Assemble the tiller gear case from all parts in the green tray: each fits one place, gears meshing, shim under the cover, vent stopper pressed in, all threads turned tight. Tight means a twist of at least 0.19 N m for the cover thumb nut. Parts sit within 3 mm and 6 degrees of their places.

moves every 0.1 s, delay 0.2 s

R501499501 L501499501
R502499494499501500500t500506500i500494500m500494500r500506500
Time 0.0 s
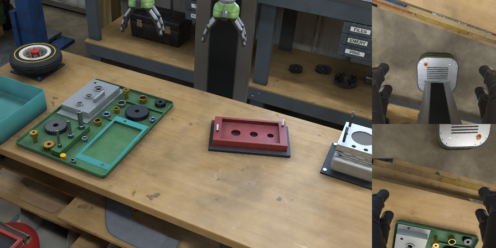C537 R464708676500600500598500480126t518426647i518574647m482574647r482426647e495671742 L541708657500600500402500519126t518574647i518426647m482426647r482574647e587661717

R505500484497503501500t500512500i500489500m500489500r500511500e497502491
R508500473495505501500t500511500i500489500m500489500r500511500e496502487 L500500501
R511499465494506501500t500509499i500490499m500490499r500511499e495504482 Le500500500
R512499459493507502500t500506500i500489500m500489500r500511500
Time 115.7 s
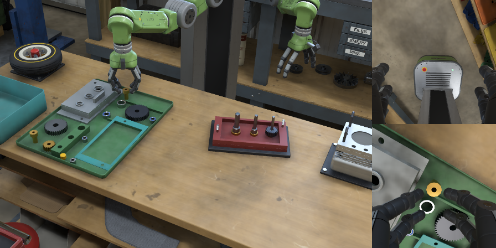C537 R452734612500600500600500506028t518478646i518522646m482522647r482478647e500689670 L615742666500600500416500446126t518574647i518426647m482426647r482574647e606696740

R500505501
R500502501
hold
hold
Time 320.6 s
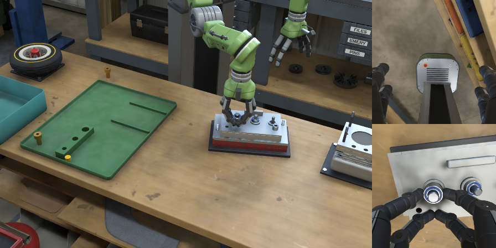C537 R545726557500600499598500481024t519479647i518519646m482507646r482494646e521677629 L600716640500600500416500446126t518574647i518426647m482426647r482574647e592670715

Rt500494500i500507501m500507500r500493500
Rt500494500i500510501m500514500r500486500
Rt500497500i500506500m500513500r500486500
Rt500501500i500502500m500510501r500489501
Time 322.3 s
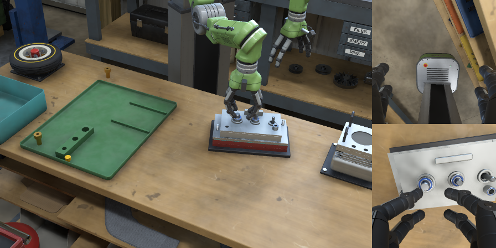C537 R550717555500600499598500478029t519478646i518522646m482522647r482479647e524673626 L600716640500600500416500446126t518574647i518426647m482426647r482574647e592670715

R539498490500506500500t500501500i500499500m500499500r500502500
R531498492499504499500t500504499i500494499m500494499r500506499
R521499495499503499500t500499501i500502501m500503501r500496501
R514499498
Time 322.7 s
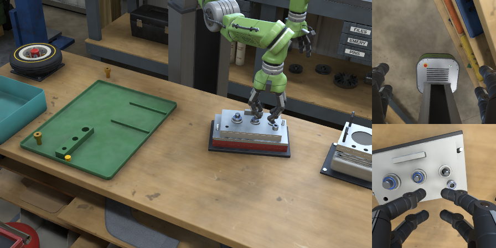C537 R566715550499600500596501471021t519481646i518518646m482516646r482484646e534665617 L600716640500600500416500446126t518574647i518426647m482426647r482574647e592670715

R506499499
hold
R500499501
hold
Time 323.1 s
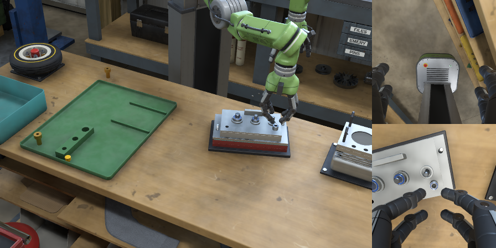C537 R574715547499600500595501468022t519481647i518519646m482518646r482482646e538662615 L600716640500600500416500446126t518574647i518426647m482426647r482574647e592670715

R500500501
R499507500
R499515500
R498520500500501499500
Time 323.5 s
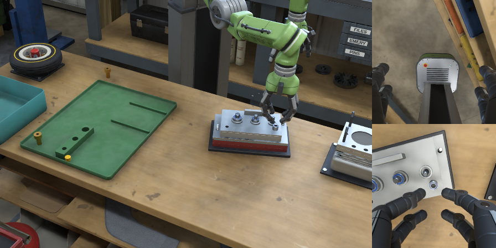C537 R574715547500600500595500468022t519481647i518519646m482518646r482481646e538662615 L600716640500600500416500446126t518574647i518426647m482426647r482574647e592670715

R499520500
R499517500
R499512501
R499508501
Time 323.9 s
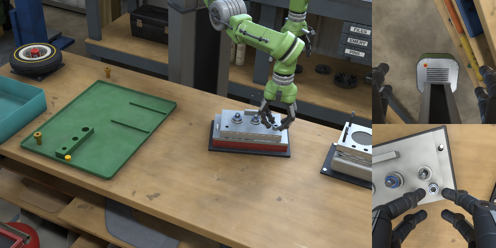C537 R574723547501600500594500467022t519481647i518519646m482518646r482481646e538664615 L600716640500600500416500446126t518574647i518426647m482426647r482574647e592670715

R500506502
hold
hold
R499499501
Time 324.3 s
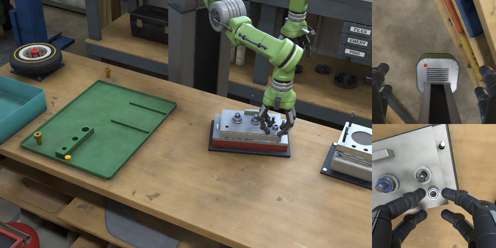C537 R574727546501600500594499467022t519481647i518519646m482518646r482481646e537664615 L600716640500600500416500446126t518574647i518426647m482426647r482574647e592670715

Rt500505500i500496500m500496500r500505500
hold
Rt500506500i500496500m500495500r500505500
Rt500506500i500495500m500495500r500505500
Rt500500499i500501500m500495500r500505500
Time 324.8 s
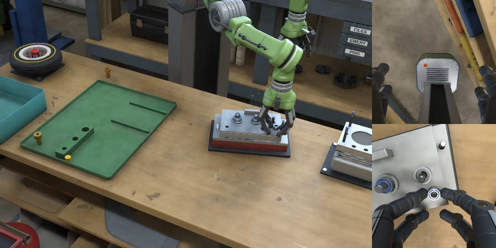C537 R574727546501600500594499467016t519485647i518517646m482515646r482485647e537665615 L600716640500600500416500446126t518574647i518426647m482426647r482574647e592670715

Rt500499499m500495500r500505500
Ri500500499m500495500r500505500
Rm500495500r500505500
Rm500495500r500505500
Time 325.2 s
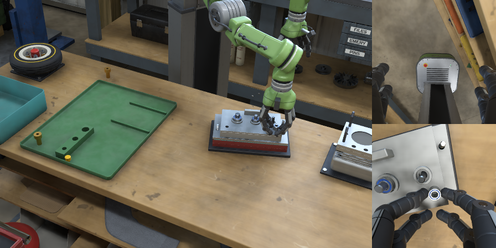C537 R574727546501600500594499467016t519485647i518517647m482511647r482489647e537665615 L600716640500600500416500446126t518574647i518426647m482426647r482574647e592670715

Rt500503499i500496499m500497498r500504498
Rt500507498i500490497m500492496r500508496
Rt500508497i500489496m500491495r500509495
hold
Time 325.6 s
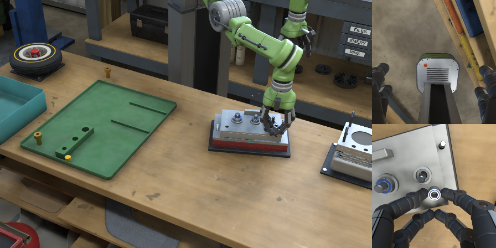C537 R574727546501600500594499467015t519485646i518517646m482507646r482494647e537665615 L600716640500600500416500446126t518574647i518426647m482426647r482574647e592670715

hold
R500497501
R500495501
R500494501
R499493502
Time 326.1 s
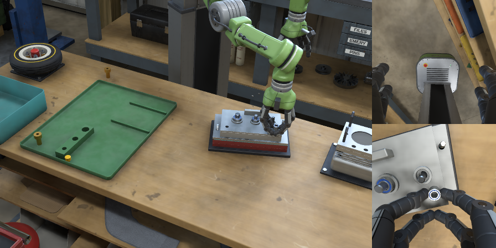C537 R574727546501600500594499467013t519487646i518515646m482506646r482494646e537665615 L600716640500600500416500446126t518574647i518426647m482426647r482574647e592670715

R499491502
R499489502
R499487502
R499486505
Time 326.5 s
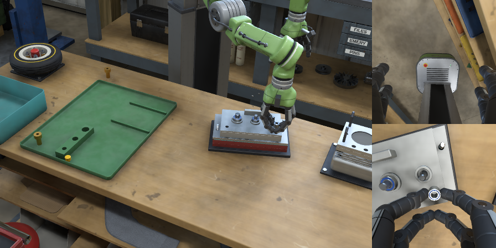C537 R574725547501600500595499467013t519487646i518515646m482506646r482494646e537664615 L600716640500600500416500446126t518574647i518426647m482426647r482574647e592670715

R498488512
R497491518
R496495517
R497498513
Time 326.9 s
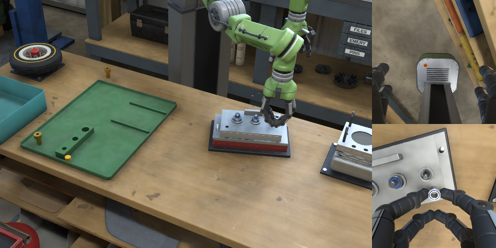C537 R574719548501600500594499467013t519487646i518515646m482506646r482494646e537665617 L600716640500600500416500446126t518574647i518426647m482426647r482574647e592670715

R499499507
hold
R500499501
hold
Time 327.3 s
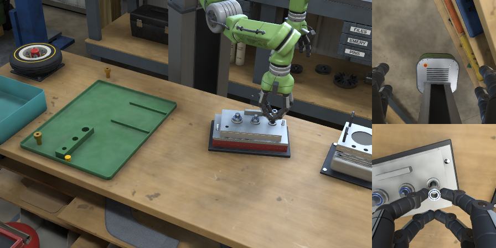C537 R573719554501600500594499467013t519487646i518515646m482506646r482494646e535669621 L600716640500600500416500446126t518574647i518426647m482426647r482574647e592670715

hold
R499502502
R499505502
R499505502
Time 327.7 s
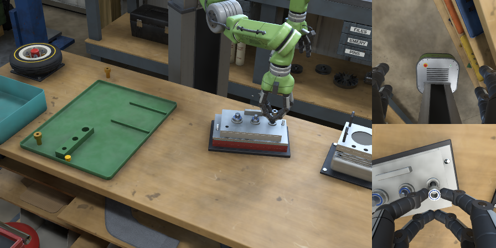C537 R573719554501600500594499467013t519487646i518515646m482506646r482494646e535668621 L600716640500600500416500446126t518574647i518426647m482426647r482574647e592670715

R499503501
R499503501
R500503501
R500503501
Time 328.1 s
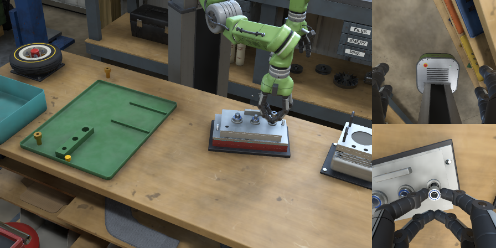C537 R572721554501600500594499467013t519487646i518515646m482506646r482494646e535669621 L600716640500600500416500446126t518574647i518426647m482426647r482574647e592670715

R500503501
R499502501
hold
hold
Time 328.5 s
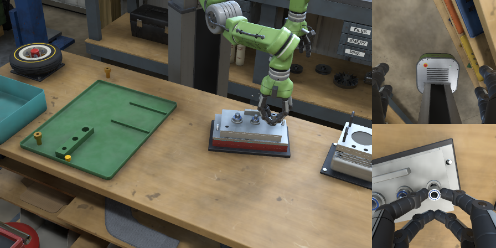C537 R572722554501600500594499467013t519487646i518515646m482506646r482494646e535670621 L600716640500600500416500446126t518574647i518426647m482426647r482574647e592670715

hold
R500502502
R499506502
R499507501
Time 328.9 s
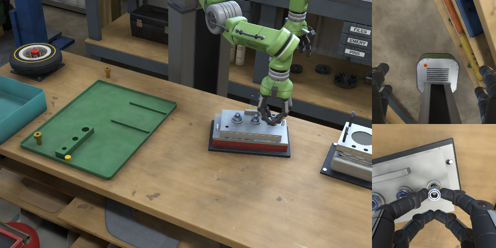C537 R572723554501600500594499467013t519487646i518515646m482506646r482494646e535670621 L600716640500600500416500446126t518574647i518426647m482426647r482574647e592670715

R499505501
hold
hold
hold
